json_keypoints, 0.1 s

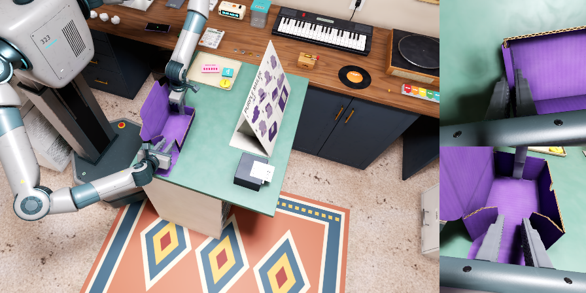R 513 -29 25, -14 86 -50, 99 16 0, 29. L 484 153 19, 0 0 -100, 16 -99 0, 9. Base. Camera 982 -524 1101, -21 46 -86, 91 42 1
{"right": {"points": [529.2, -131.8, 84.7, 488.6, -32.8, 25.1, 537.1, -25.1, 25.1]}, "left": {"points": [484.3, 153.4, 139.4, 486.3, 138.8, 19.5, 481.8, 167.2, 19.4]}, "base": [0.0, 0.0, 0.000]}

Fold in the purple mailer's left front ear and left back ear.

{"right": {"points": [530.2, -132.1, 111.8, 494.5, -32.3, 52.2, 533.1, -26.1, 52.2]}, "left": {"points": [484.6, 153.4, 137.7, 485.9, 143.2, 17.7, 482.7, 162.9, 17.7]}, "base": [0.0, -0.1, 0.000]}
